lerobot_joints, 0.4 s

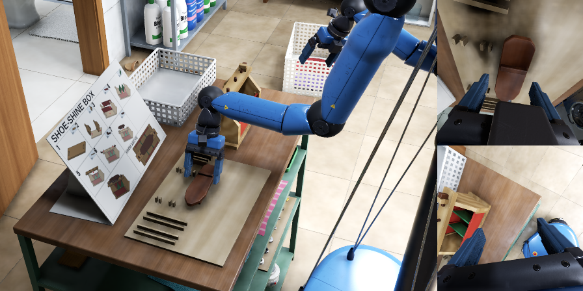R joints -5 -18 134 0 -91 -136, 398 -186 201, 42 4 -91, -56 -78 -29, 94. L joints 9 9 81 -20 -92 -85, 469 355 60, -9 33 -94, -97 -24 0, 76. Torso joints 831. Base. Camera -273 1386 1152, 44 -66 -61, -83 -56 1
{"right_j1.pos": -5.2, "right_j2.pos": -18.1, "right_j3.pos": 133.8, "right_j4.pos": 0.2, "right_j5.pos": -90.8, "right_j6.pos": -136.1, "right_grip.pos": 100, "left_j1.pos": 9.0, "left_j2.pos": 9.4, "left_j3.pos": 81.1, "left_j4.pos": -20.1, "left_j5.pos": -92.3, "left_j6.pos": -85.4, "left_grip.pos": 81, "t1.pos": 831.4, "forward.pos": 0.0, "left.pos": 0.0, "turn_left.pos": 0.0}

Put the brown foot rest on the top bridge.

{"right_j1.pos": -5.2, "right_j2.pos": -18.1, "right_j3.pos": 133.8, "right_j4.pos": 0.2, "right_j5.pos": -90.8, "right_j6.pos": -136.1, "right_grip.pos": 100, "left_j1.pos": 9.1, "left_j2.pos": 9.9, "left_j3.pos": 75.9, "left_j4.pos": -20.1, "left_j5.pos": -87.8, "left_j6.pos": -83.8, "left_grip.pos": 81, "t1.pos": 831.4, "forward.pos": 0.1, "left.pos": 0.0, "turn_left.pos": 0.0}
